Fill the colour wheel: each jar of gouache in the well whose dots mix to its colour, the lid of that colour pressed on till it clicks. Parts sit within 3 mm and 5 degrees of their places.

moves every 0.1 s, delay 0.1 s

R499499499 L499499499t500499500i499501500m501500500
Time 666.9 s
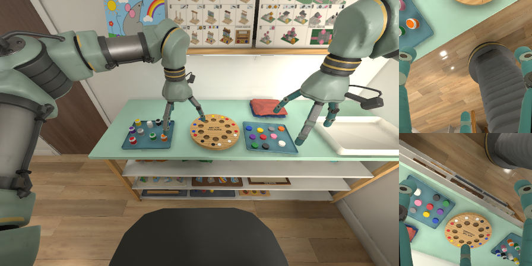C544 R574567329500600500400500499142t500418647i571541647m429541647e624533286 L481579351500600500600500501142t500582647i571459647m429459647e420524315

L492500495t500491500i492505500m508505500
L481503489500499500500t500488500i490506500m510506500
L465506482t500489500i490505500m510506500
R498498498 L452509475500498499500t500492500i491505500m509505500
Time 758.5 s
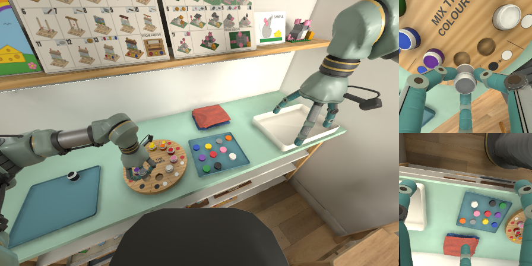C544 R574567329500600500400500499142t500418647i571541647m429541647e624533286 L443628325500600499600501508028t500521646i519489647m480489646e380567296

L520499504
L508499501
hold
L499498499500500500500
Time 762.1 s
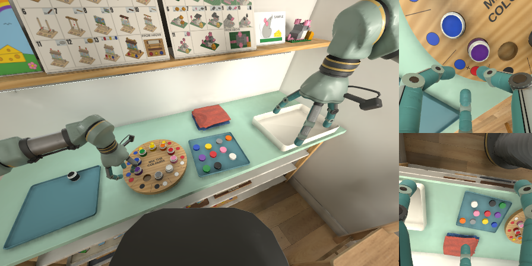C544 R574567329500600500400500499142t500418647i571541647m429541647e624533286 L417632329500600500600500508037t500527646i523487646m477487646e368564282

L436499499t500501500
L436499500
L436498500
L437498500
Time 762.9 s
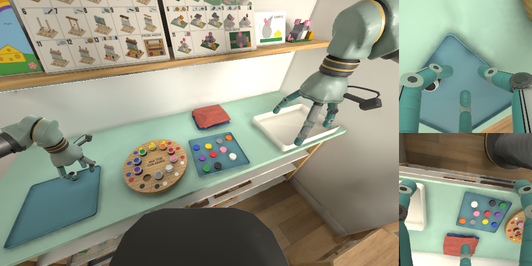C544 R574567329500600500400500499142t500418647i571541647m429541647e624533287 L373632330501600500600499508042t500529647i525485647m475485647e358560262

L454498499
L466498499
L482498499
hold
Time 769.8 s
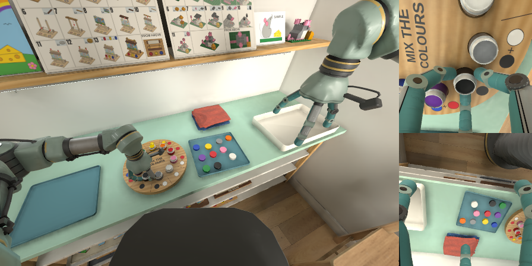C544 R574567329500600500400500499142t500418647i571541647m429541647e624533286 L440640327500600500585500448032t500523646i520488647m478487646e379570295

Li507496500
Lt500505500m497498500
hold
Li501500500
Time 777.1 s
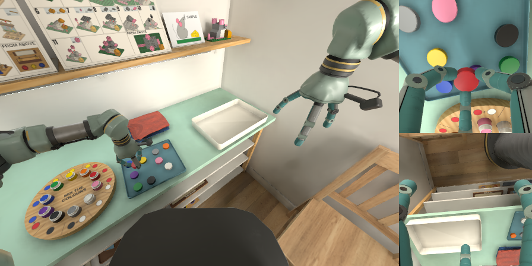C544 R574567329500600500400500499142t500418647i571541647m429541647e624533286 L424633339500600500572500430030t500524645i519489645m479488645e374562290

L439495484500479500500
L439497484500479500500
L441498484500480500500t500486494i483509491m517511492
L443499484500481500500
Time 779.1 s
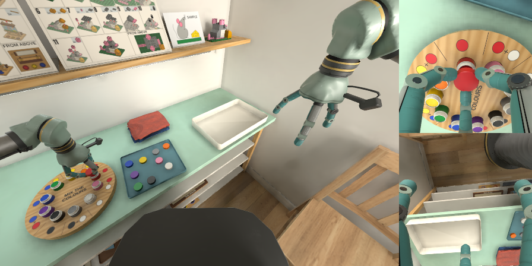C544 R574567329500600500400500499142t500418647i571541647m429541647e624533287 L382632329500600500596500473030t500524645i519489645m479488646e358559264

L500509499
L500507499
L501504499i484510492m518512491
hold
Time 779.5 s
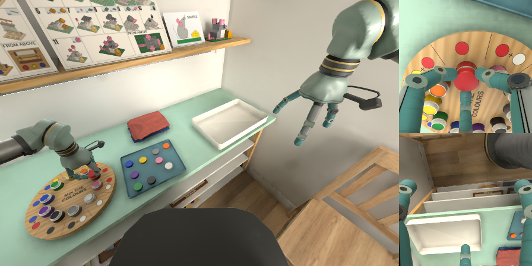C544 R574567329500600500400500499142t500418647i571541647m429541647e624533286 L382636329500600500596500473030t500524645i519489645m479488646e359560264

hold
hold
L500505499t500475487i472517481m530518480
L500510499t500463475i459524462m543525461
L499514498t500460471i457525457m545526455
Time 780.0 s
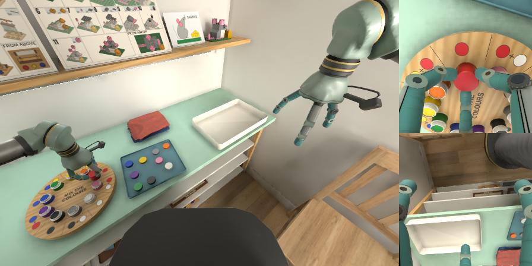C544 R574567329500600500400500499142t500418647i571541647m429541647e624533286 L382637329500600500596500473030t500524645i519490645m479489645e359561264

L499516498
L499515498t500462473
Lm545525457
L498513498t500463474
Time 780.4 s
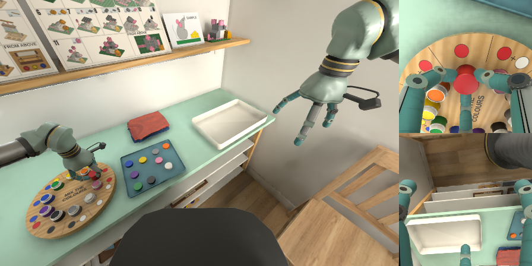C544 R574567330500600500400500499142t500418647i571541647m429541647e623534288 L382638330499600501596501473028t500522644i518489643m479488644e358562266

hold
hold
L499506498
L499500498t500471482i465521471m538522471
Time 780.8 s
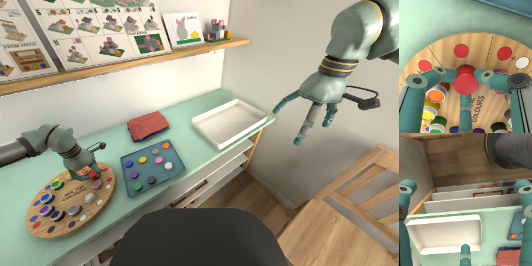C544 R574568330500600500400500499142t500418647i571541647m429541647e623534288 L382638330499600501596501473028t500522644i518489643m479488644e358562266

L499498499t500489495i486509493m515509493
Lt500501500i499500500m500500501
Lt500501500i501499500m499499500
Lt500502500i502498500m498499500
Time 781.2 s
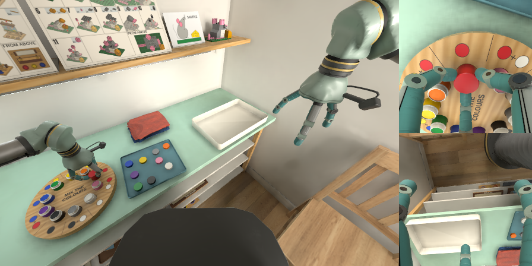C544 R574567329500600500400500499142t500418647i571541647m429541647e624533287 L382638329500600500596500473032t500524644i519489644m478488645e359561265

Lt500502500i502498500m498498500
L500500498t500510501i510494501m492495500
Lt500512502i512494502m492495501
Lt500508502i509496502
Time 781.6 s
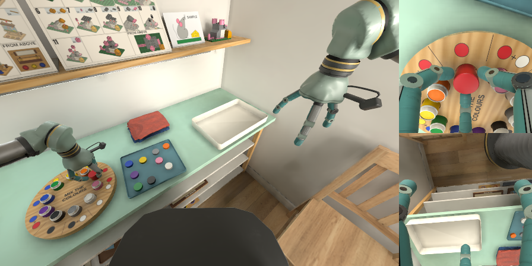C544 R574567329500600500400500499142t500418647i571541647m429541647e624533286 L382638329500600500596500473044t500531645i525485645m473484645e359561265

L501498499
L501496499t500501501
L501485499
L502474501i501500500
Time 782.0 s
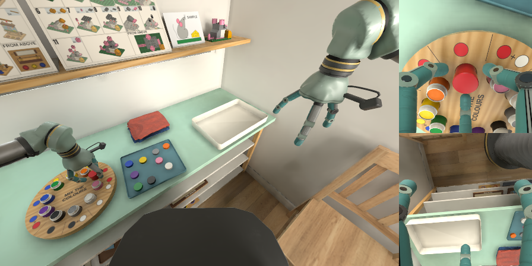C544 R574567329500600500400500499142t500418647i571541647m429541647e624533286 L382638329500600500596500473056t500537647i531482647m469482646e359561265

L510475506500502500500
L521485513500503500500
L536495523500505500500
L545498531500506500500t500495500i496502500m503502501
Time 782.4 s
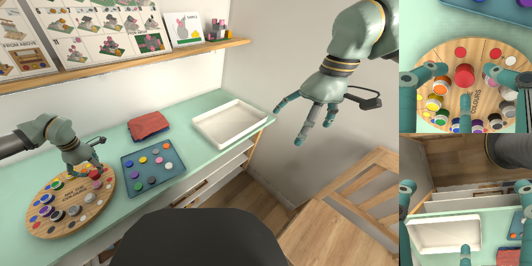C544 R574567329500600500400500499142t500418647i571541647m429541647e624533287 L386631332500600500596500471057t500537647i532482647m469482646e359559266

L551499535500507500500t500494500
L553499535500508500500i496502500m504502500
L553498535500508500500t500495499i495503499m505503499
L553498535501508500500t500486495i482510493m518510493
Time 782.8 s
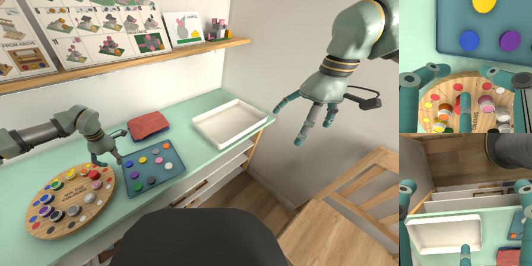C544 R574567329500600500400500499142t500418647i571541647m429541647e624533286 L404631343500600500593500463048t500531647i528484647m472484647e367561281

L553498535501507500500t500495499i495503499m505503499
L553499535501507500500t500503501i503498501m497498501
L553499535500507500500
L552499535500508500500m494497502
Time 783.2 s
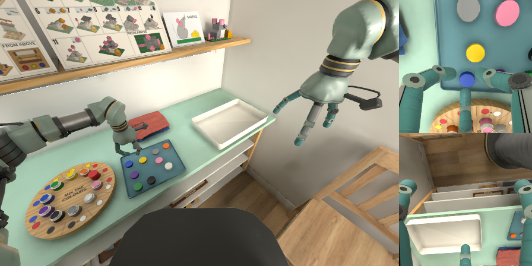C544 R574567329500600500400500499142t500418647i571541647m429541647e624533286 L422631356500600500589500455036t500527646i523487645m477487645e380562297

L552499535500508500500
L552499535501508500500t500501500
L551501534501507499500
L546505531501507499500
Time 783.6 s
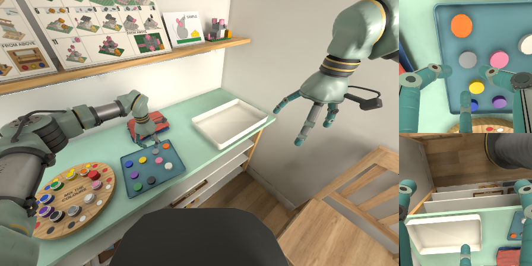C544 R574567329500600500400500499142t500418647i571541647m429541647e624533286 L440631368499600500585500447044t500530647i526485646m474485647e397562310

L534510523
L521513514500503500500
L509510505
L503505501501501500500
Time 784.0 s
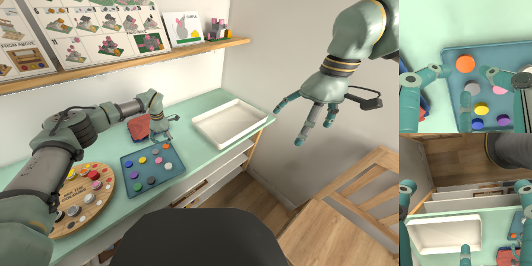C544 R574567329500600500400500499142t500418647i571541647m429541647e624533286 L452635376500600499582500442044t500530646i526485646m474485647e412564318

hold
hold
hold
hold
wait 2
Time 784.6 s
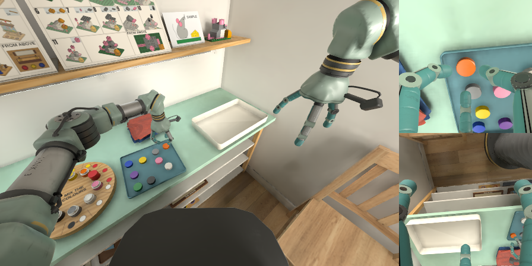C544 R574567329500600500400500499142t500418647i571541647m429541647e624533286 L452636377500600500581500442044t500530646i526485646m474485647e414565318

L498499498
hold
hold
hold
L499510498500504500500
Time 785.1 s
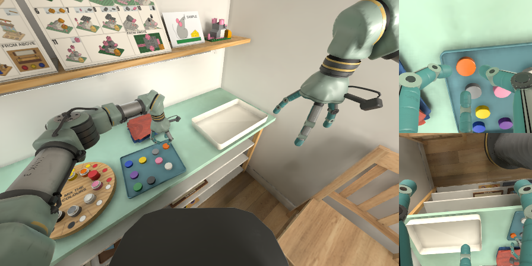C544 R574567329500600500400500499142t500418647i571541647m429541647e624533286 L452636377500600500581500442044t500530646i526485646m474485647e414565318

L499521497500507500500
L499528497500507500500
L500523498
L500515499
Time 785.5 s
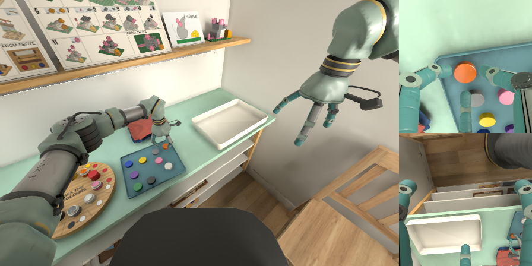C544 R574567329500600500400500499142t500418647i571541647m429541647e624533286 L452643376500600500577500437044t500530646i526485646m474485647e414568318

L500508499
L499504499
hold
hold
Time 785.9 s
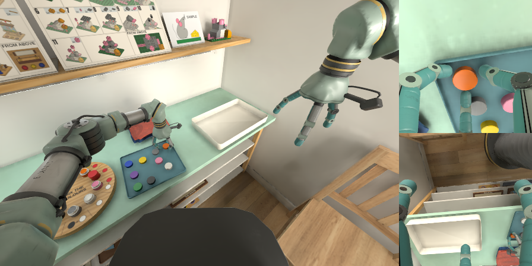C544 R574567329500600500400500499142t500418647i571541647m429541647e624533286 L452646377500600500577500436044t500530646i526485646m474485646e415571318

Lt500496500i497501500m503501500
Lt500489500i491505500m510505500
hold
Lt500497499i496502499m506503498
Lt500493496i489507495m515508494
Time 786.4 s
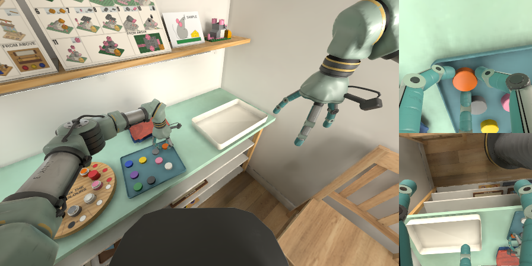C544 R574567329500600500400500499142t500418647i571541647m429541647e624533286 L452646377499600500577501436034t500523647i521488647m475486647e415571318

Lt500486493i482511490m522512489
L500498499t500485493i481511490
L498487497500499499500
L493475495500498499500i482509491
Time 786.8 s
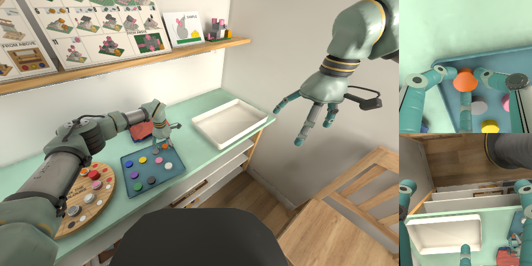C544 R574567329500600500400500499142t500418647i571541647m429541647e624533286 L452646377499600500577501436030t500522645i520489646m478488646e416571318

L481463489500493500500
L468459481500488500500
L454465474500482500500
L446475470500479499500
